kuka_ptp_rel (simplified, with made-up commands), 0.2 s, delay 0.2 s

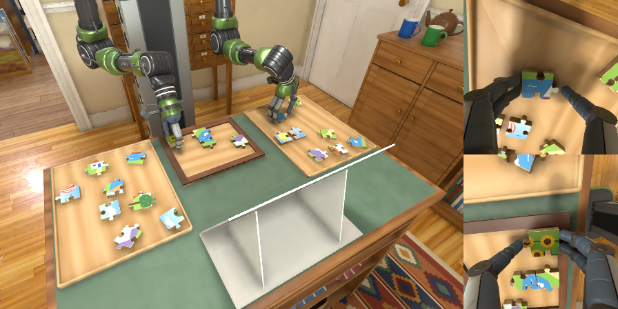R joints -23 -17 121 -15 -68 -156, 385 -119 36, -1 0 -100, -100 1 1, 55, tips 0 -36 145, 12 36 146, -12 36 146. L joints 1 -3 106 -42 -108 -90, 418 296 25, 0 0 -100, -21 98 0, 64, tips 0 41 145, 12 -40 147, -12 -40 147. Torso joints 638. Base. Camera 1061 -284 585, -64 36 -68, 48 88 2

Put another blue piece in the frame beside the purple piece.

R: GRIP(58.9)
R: SET_thumb({thumb_x 0.0, thumb_y -3.5, thumb_z 0.2})
R: SET_index({index_x 0.0, index_y 3.3, index_z 0.1})
R: SET_middle({middle_x 0.0, middle_y 3.3, middle_z 0.2})
L: PTP_REL {A1 0.10, A2 0.04, A3 -0.19, A4 0.03, A5 0.18, A6 0.03}
L: GRIP(51.9)
L: SET_thumb({thumb_x 0.0, thumb_y -1.7, thumb_z 0.0})
L: SET_index({index_x 0.0, index_y 1.6, index_z 0.0})
L: SET_middle({middle_x 0.0, middle_y 1.3, middle_z 0.0})
